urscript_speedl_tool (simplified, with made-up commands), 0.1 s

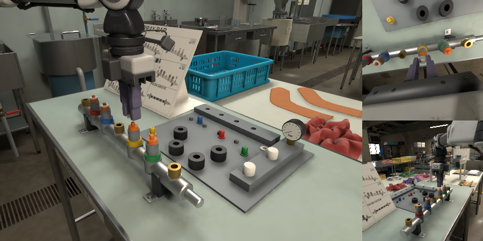R -101 209 459, -1 100 0, 68 0 -73, 19. Base. Camera 351, 0 45 89, 100 -1 0

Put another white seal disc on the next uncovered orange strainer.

speedl(in_tool([0.001, 0.000, 0.050, 0.00, 0.00, 0.00]), a=5)
rq_move(225)
set_base([0.000, 0.000, 0.00])
